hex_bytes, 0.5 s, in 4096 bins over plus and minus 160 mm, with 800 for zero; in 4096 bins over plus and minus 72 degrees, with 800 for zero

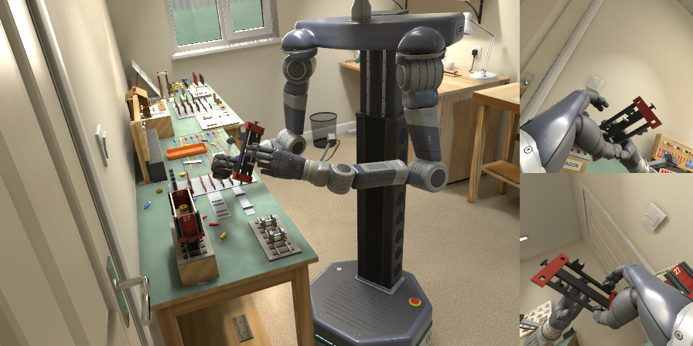R -114 490 1087, 72 -9 -69, -60 -57 -56, 52, tips 16 14 124, 23 81 125, 6 81 125, -10 43 56, -22 42 51. L -50 451 1058, -73 9 68, 59 57 57, 76, tips 15 -2 124, 24 -93 126, 6 -92 125, -10 -40 66, -21 -39 60. Base. Camera 719, -5 43 90, 99 11 0

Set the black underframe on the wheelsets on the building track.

8008008008008008009C280080080080080080080080080080080080080080080080380E9DD7F77FC7F24578017FA80180083280880081E800800800800800800800800800800
